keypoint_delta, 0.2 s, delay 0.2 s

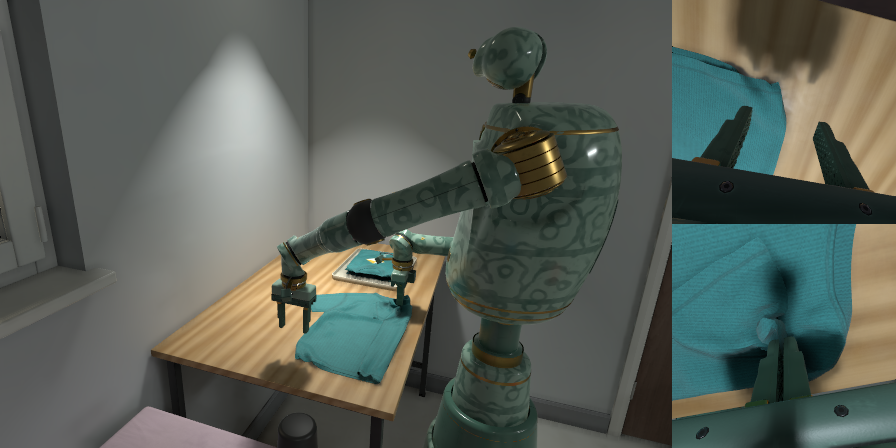R 228 669 1289, 1 100 0, 34 0 94, 2. L -104 604 1014, -1 100 0, -94 -1 35, 60. Base. Camera 704, 0 30 95, 100 -2 0

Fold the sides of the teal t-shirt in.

R499503500502500504499500496 L500500500500500500500500500
